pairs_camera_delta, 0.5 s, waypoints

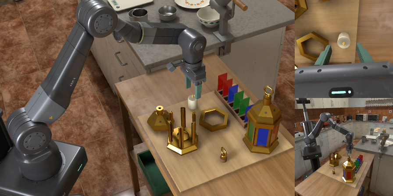R 175 -29 1603, 7 74 67, -43 -58 69, 62. Base. Camera 1976, -8 -74 -67

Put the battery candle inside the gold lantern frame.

position x=+2 y=+32 z=+29 | base forward=+0 left=+0 turn_left=+0.0
